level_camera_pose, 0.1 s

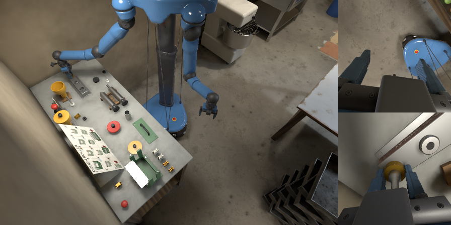R -839 1305 1144, 0 100 0, 24 0 -97, 41. L 297 1271 732, 0 100 0, -97 0 26, 94. Base. Camera 1380, 1 86 51, 100 -1 0
R290826536500600500524500403041 L574818433500600500403500526094 B500500500

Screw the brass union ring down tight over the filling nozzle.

R290826536500600500524500403052
